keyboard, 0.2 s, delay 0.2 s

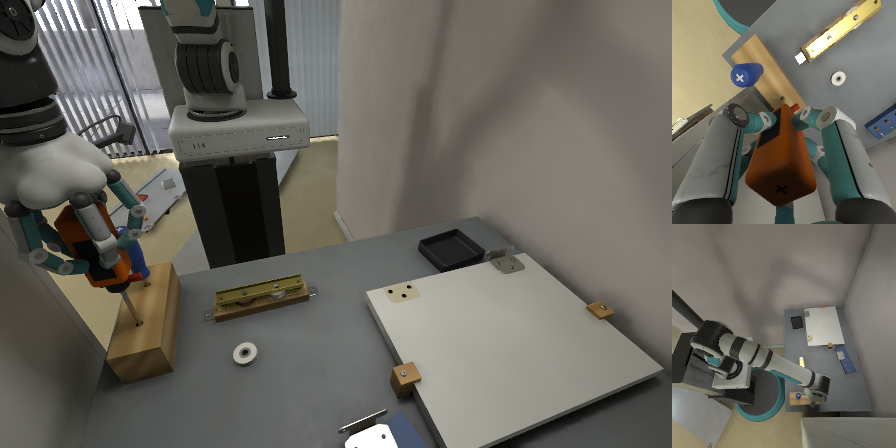R -299 268 303, 0 100 0, 31 0 -95, 39, tips 0 -28 145, 25 -7 144, 15 23 145, -14 23 145, -26 -7 145. Camera 493, 1 59 81, 100 -1 0

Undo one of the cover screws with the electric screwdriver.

> d32 f1 w38 e7 x15 middle 1 0 0 ring -1 -1 -1
